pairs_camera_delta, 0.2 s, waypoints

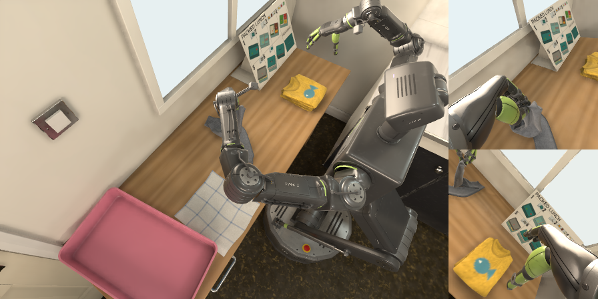R 425 -436 1063, 1 49 87, -93 -31 18, 96, tips 15 -12 123, 21 106 124, 4 106 125, -13 107 122, -28 104 102. L 50 -182 1020, 34 35 87, 37 81 -46, 0, tips 13 -36 123, 22 -47 125, 4 -47 125, -12 -47 122, -28 -49 109. Base. Camera 980, -1 -49 -87

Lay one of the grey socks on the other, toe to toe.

R: position x=+0 y=+0 z=+0 thumb thumb_x=+0 thumb_y=+0 thumb_z=+0 | L: position x=+16 y=+25 z=+19 rotation rx=-1.1 ry=-2.6 rz=+1.8 thumb thumb_x=+6 thumb_y=-30 thumb_z=-15 index index_x=-3 index_y=+19 index_z=-10 middle middle_x=+2 middle_y=+10 middle_z=-6 ring ring_x=+0 ring_y=+0 ring_z=+0 little little_x=+0 little_y=+0 little_z=+0
